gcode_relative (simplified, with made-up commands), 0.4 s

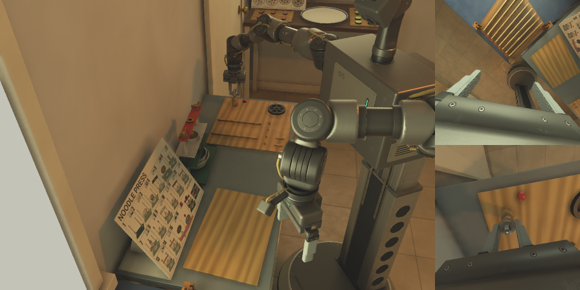R 211 -836 87, 0 0 -100, -88 47 0, 31. L 517 391 472, 0 0 -100, 0 -100 0, 110. Base. Camera 831 888 1168, -22 -76 -61, -95 31 -4

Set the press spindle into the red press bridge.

T1 G91 G1 X0.9 Y-1.0 Z50.0 A0.0 B0.0 C0.0 S0.7
